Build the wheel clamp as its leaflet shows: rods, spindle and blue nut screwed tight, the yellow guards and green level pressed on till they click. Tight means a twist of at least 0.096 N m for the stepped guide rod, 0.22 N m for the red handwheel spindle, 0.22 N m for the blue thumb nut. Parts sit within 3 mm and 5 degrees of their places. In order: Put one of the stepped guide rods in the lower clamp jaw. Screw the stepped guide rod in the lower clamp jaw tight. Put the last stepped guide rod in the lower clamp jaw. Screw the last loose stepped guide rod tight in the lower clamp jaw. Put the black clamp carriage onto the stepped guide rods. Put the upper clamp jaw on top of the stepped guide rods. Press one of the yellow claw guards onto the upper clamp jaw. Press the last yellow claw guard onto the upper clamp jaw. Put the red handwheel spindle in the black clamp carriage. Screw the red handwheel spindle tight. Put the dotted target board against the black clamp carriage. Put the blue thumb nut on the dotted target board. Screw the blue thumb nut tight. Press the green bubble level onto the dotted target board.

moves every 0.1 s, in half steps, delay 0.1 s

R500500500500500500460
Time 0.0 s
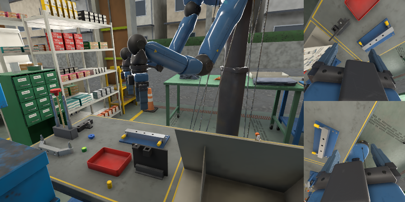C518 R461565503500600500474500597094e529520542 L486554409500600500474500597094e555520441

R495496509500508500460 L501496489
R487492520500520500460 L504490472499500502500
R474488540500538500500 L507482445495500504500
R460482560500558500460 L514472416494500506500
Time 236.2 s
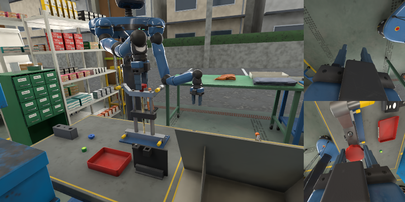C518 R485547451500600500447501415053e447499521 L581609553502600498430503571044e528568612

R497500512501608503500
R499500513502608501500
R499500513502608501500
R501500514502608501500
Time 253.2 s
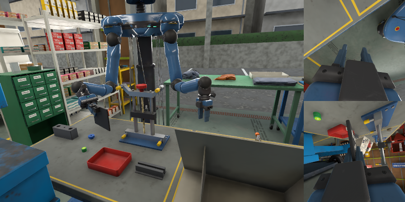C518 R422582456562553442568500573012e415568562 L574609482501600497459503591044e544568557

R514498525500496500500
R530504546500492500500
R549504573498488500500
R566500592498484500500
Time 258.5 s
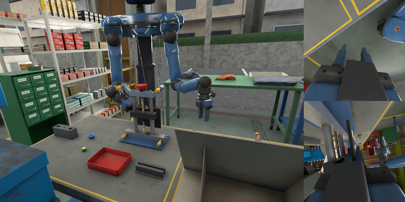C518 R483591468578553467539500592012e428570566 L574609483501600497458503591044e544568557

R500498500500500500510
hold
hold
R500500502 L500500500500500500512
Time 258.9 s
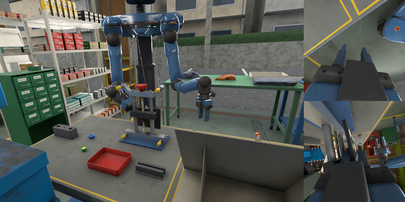C518 R483591468578553467539500592027e428570566 L574609483501600497458503591044e544568557

R486492508500498500500 L492498498
R466478516 L478498496500500502500
R449466523 L454496495497498506500
R438458527 L430494495494498509500
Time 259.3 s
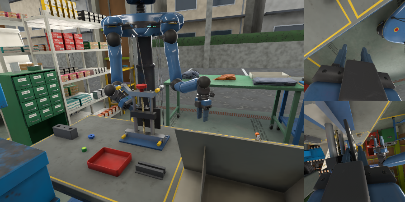C518 R479588470578553468538500592022e427570567 L571608482500600497458503591049e543568557

R435454518499500506500 L405490494494498511500
R436452502493502515500 L383490494493496515500
R430446484488504528500 L372490496491496517500
R420434470484506542500 L369490501491496517500
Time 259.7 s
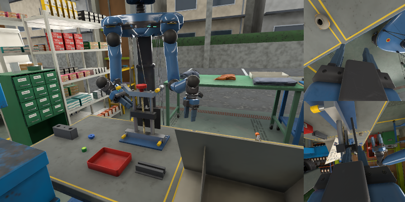C518 R464577473574558465539506592022e425571569 L548606481492599491456504590056e539570561

R411424465481508547500 L369488505491496517500
R407420464478510549500 L368488509491496517500
R405420463478510549500 L367488513493496517500
R405418463480508549500 L368488517493496517500
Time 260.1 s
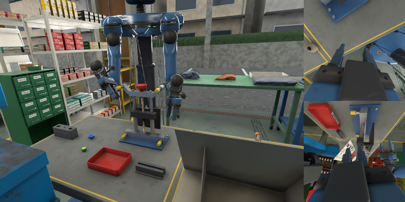C518 R445561465548573451538533586022e423568559 L520604482481597484452505588056e533571567

R405418463480508551500 L369488524491496517500
R405416463478508551500 L371486526491496517500
R405414465478508549500 L374488531491498517500
R405414465480510549500 L375488535490498519500
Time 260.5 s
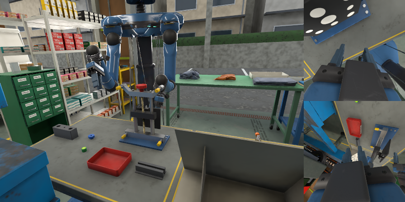C518 R427546459521576439528555579022e421562545 L495602487472594478449505586056e531572573

R422428471484508542500 L378490532492496519500
R443446479486506530500 L382492520493496517500
R462464485490504520500 L385496506491496517500
R477480492495502513500 L387498493490496519500
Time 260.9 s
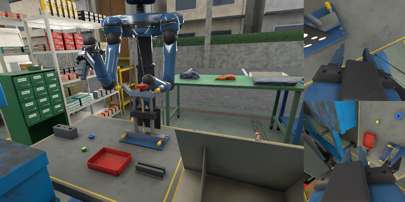C518 R409529452494570428512572569022e419557537 L465600493461587471446504584056e529572576

R491490496 L390502477490496519500
L393506461490496519500
L396510445491496517500
L399514432491496517500
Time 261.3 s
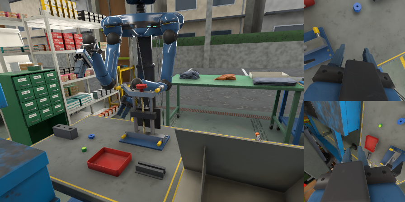C518 R407528451491568428509573568022e418556535 L444601489452580465444503582056e522571570

L401516422488496518500
L402516416488496518500
R500498500 L409514421491496517500
L420512430491496515500
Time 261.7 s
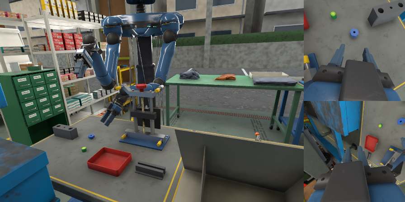C518 R407528451491568428509573568022e418556535 L422604473444571458441501581056e509566557

L445508449494498511500
R500500500 L471504472
L490500488498498502500
L499498496
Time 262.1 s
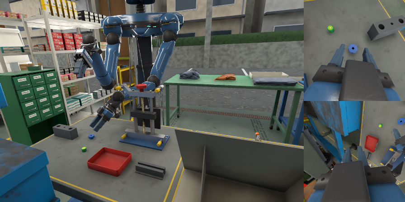C518 R407528451491568428509573568022e418555535 L409607462439565454439500580056e499558547

hold
hold
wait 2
L494514497
L489528494
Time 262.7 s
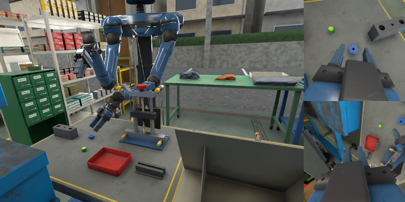C518 R407528451491568428509573568022e418555535 L409607462439564453439500579056e499558547

L485532491
L486532489
L487530491
L491526494
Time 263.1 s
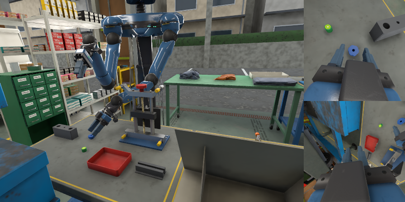C518 R407528451491568428509573568022e418555535 L406613460439564453439500579056e495554543

L496514497
hold
hold
L500500500500500500460
L500500500500500500460
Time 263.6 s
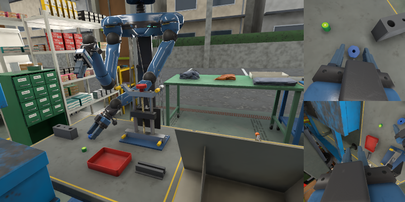C518 R407528451491568428509573568022e418555535 L405617459439564453439500579056e492551540

L500498500500500500460
L500498500500500500460
L500500500500500500463
hold
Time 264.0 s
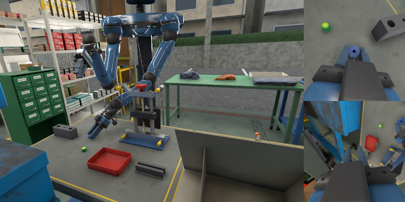C518 R407528451491568428509573568022e418555535 L405617459439564453439500579034e492551540

hold
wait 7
L500476500
L504450503
L519438506500492500500
